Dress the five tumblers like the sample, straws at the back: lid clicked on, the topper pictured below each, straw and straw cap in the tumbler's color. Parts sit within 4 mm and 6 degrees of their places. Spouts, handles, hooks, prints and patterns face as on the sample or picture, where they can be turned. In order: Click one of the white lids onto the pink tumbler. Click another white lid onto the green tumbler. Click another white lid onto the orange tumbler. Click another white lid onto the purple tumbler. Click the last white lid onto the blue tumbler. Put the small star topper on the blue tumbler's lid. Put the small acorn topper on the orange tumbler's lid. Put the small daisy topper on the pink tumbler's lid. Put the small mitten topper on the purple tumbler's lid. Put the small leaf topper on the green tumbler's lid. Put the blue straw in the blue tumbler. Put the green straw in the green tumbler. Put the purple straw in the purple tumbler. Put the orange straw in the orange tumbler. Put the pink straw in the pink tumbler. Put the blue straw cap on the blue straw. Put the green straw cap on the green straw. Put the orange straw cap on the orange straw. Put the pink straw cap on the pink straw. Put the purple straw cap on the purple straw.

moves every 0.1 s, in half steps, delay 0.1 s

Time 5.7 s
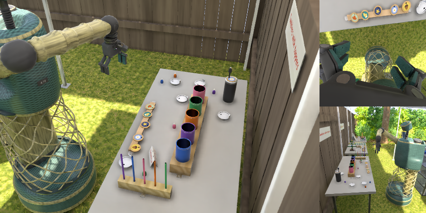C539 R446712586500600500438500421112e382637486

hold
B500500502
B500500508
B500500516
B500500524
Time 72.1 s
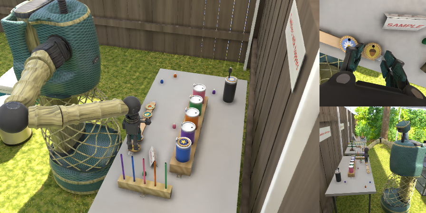C539 R471778520500600500484500401058e370688464

hold
hold
R502498500
hold
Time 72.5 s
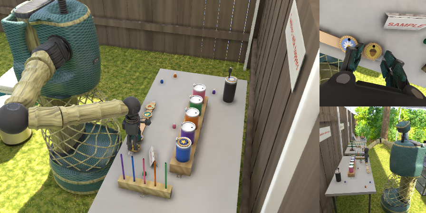C539 R471779520500600501484501401058e370689464

hold
hold
R500506502
R502512502
R502520500
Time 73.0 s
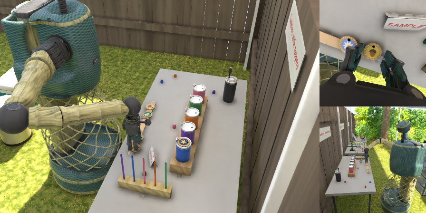C539 R471779520500600501484501401058e370689464

R502524500
R502520500
R502512500
R500506500
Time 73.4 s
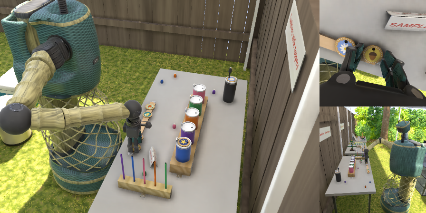C539 R472784520500600501484501401058e372690464

hold
hold
R500498502498500500489
hold
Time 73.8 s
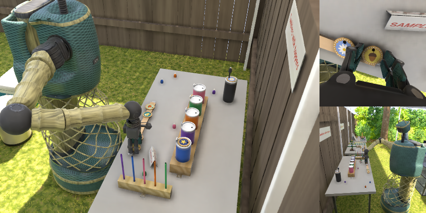C539 R472785520500600501484501401058e372690464

R502500500500500500500
hold
R500500500
R500500502500500500493
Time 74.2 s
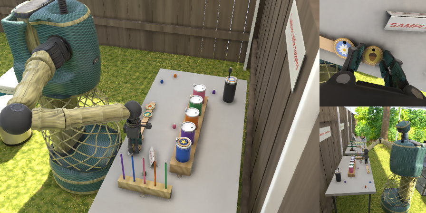C539 R472785520500600500484500401052e373690464

R500500502500500500504
hold
hold
hold
